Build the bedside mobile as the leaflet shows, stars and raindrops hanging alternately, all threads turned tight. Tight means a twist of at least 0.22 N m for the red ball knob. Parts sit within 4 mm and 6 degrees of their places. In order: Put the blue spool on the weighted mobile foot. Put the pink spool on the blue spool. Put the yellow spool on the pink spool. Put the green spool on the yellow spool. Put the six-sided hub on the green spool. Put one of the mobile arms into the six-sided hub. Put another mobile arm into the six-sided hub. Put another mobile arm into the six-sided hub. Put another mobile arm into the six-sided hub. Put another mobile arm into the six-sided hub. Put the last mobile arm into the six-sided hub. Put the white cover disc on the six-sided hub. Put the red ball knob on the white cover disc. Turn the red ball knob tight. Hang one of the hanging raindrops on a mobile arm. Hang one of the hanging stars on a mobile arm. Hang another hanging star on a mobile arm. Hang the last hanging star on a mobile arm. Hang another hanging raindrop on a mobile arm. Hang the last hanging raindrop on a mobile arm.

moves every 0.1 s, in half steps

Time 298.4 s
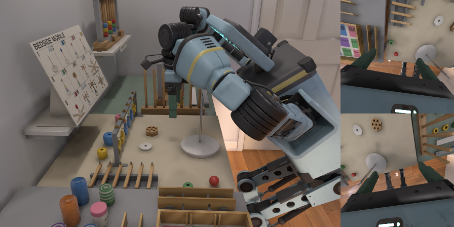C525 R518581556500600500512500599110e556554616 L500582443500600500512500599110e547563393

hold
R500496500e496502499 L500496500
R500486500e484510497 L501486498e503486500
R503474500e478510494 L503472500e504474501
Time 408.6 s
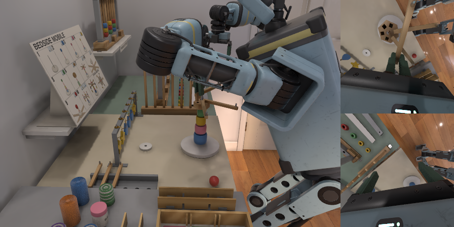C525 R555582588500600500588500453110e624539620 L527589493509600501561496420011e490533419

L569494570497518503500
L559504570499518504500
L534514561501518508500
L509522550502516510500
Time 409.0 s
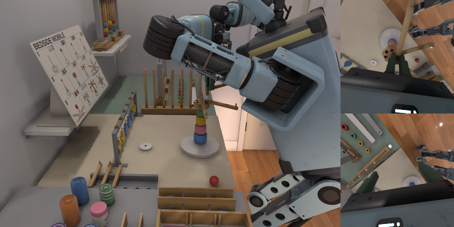C525 R555582588500600500588500452110e624539620 L537591508503600499549497413011e492529442

L495528533502510507500
L493528518502506504500
L495518506502502504500
hold
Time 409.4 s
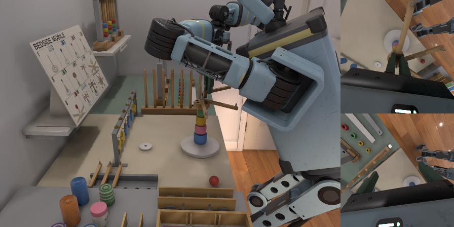C525 R555582588500600500588500453110e624539620 L536596511500600500546500411011e493531448

L500500500500500500500
hold
hold
L501506496500494500500
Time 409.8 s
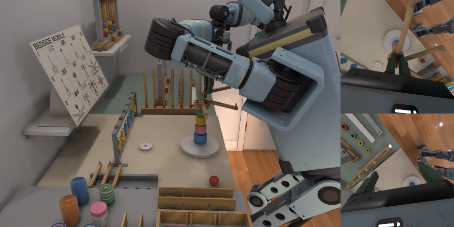C525 R555582588500600500588500453110e624539620 L536596511500600500546500411011e493531448

L504512495500490500500
L504516495
L501518498
L500520500500502500500
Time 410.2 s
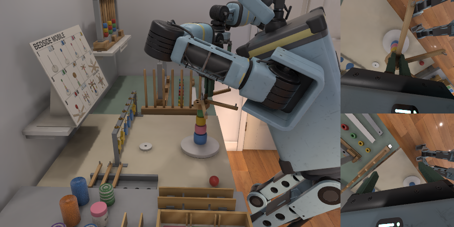C525 R555582588500600500588500452110e624539620 L536599511500600500550500413011e492532448

L501518498498508499500
L502514494500522500500
L504512490500534500500
L505508485500544500500
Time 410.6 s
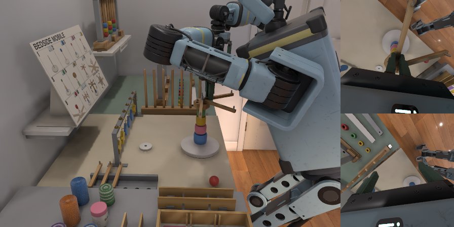C525 R555582588500600500588500452110e624539620 L537602509500600500532500405011e492534448

L503504484500550500500e498504493
L502502486500552500500
L500502484500554500500
L499502483500554500500
